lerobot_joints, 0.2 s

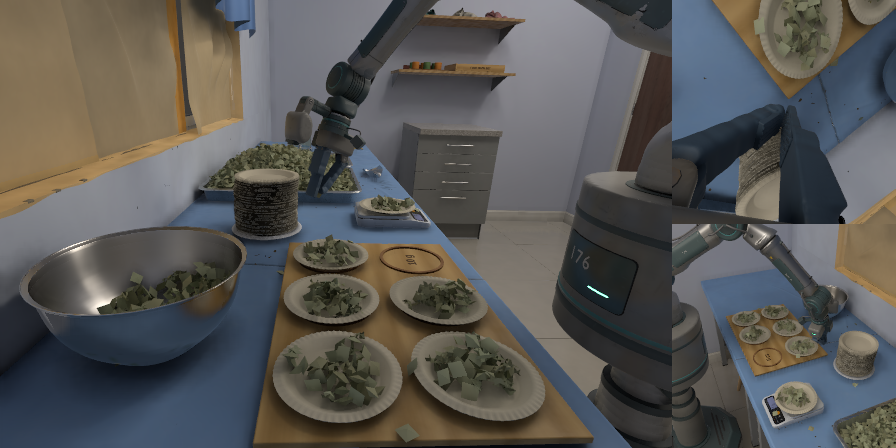R joints 34 51 87 33 40 -6, 618 -296 126, 29 23 -93, 75 55 37, 2. Torso joints 220. Base. Camera 617 531 342, -6 -94 -33, -100 5 3
{"j1.pos": 34.3, "j2.pos": 51.1, "j3.pos": 86.8, "j4.pos": 33.1, "j5.pos": 40.0, "j6.pos": -6.1, "grip.pos": 2, "t1.pos": 220.3, "forward.pos": 0.0, "left.pos": 0.0, "turn_left.pos": 0.0}

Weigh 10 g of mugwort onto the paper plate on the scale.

{"j1.pos": 36.2, "j2.pos": 49.8, "j3.pos": 89.9, "j4.pos": 32.8, "j5.pos": 35.6, "j6.pos": 0.8, "grip.pos": 7, "t1.pos": 220.3, "forward.pos": 0.0, "left.pos": 0.0, "turn_left.pos": 0.0}
